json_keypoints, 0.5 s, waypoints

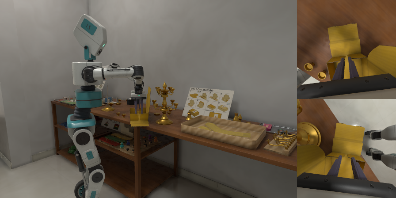R 447 -41 81, 0 0 -100, -96 26 0, 39. L 511 180 76, 0 0 -100, 96 -27 0, 15. Base. Camera -58 -1588 483, 35 92 -17, 93 -36 0
{"right": {"points": [446.8, -41.4, 201.1, 475.2, -49.2, 81.1, 418.5, -33.7, 81.0]}, "left": {"points": [510.8, 180.2, 196.0, 527.8, 175.2, 76.0, 493.7, 184.6, 75.9]}, "base": [0.0, 0.0, 0.000]}

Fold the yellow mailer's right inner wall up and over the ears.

{"right": {"points": [431.6, -78.4, 224.4, 445.2, -79.5, 103.9, 414.7, -62.9, 105.3]}, "left": {"points": [510.4, 181.1, 180.1, 527.9, 175.8, 60.1, 492.7, 185.5, 60.1]}}
